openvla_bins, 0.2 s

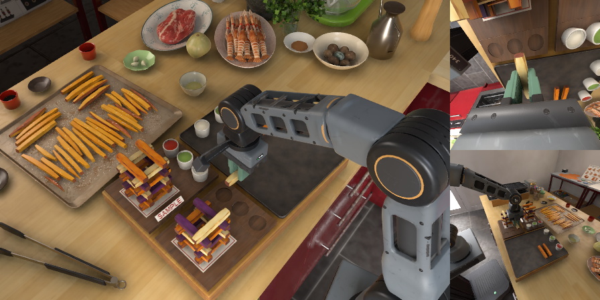R 35 42 945, 1 63 78, -71 -54 44, 14. Camera 930, -1 -63 -78

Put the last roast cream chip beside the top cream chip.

102 141 105 128 128 128 34
